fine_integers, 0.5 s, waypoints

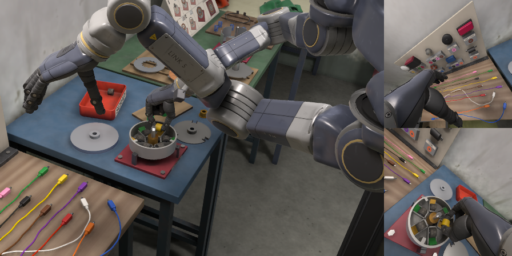R 455 -261 82, 0 0 -100, 95 -31 0, 5, tips 15 32 124, 16 60 125, 7 45 63, -10 43 56, -22 42 51. L 590 66 337, 0 0 -100, -100 0 0, 96, tips 15 12 123, 21 -106 124, 4 -106 125, -13 -107 122, -28 -104 102. Base. Camera 351 742 803, 1 -81 -58, -99 -8 9
45503,-26124,8178,-25430,-18413,13,507,1511,3242,12388,1557,6008,12518,674,4489,6290,-1037,4252,5603,-2191,4208,5093,58962,6594,33735,-22206,22222,54,9600,1506,1198,12309,2108,-10565,12424,400,-10619,12530,-1252,-10691,12154,-2813,-10438,10222,0,0,0

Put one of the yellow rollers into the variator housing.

45477,-26043,7174,-25503,-18286,15,0,1604,4285,12101,1714,4976,12200,670,4495,6289,-1058,4283,5586,-2127,4119,5150,58986,6628,33720,-22211,22223,33,9600,1506,1198,12309,2108,-10565,12424,400,-10619,12530,-1252,-10691,12154,-2813,-10437,10222,-5,-10,3
